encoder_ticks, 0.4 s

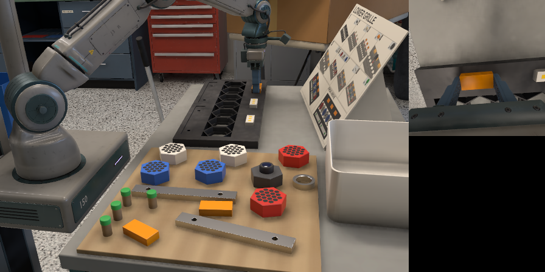R joints -44 50 9 64 -8 66 51, 494 489 866, 2 1 -100, 4 -100 -1, 57. Torso joints 425. Camera 624 -801 1276, -21 89 -41, 98 21 -5
1551,2612,2153,2778,1958,2795,2624,57,425

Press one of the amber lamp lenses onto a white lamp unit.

1550,2615,2153,2768,1959,2810,2623,67,426
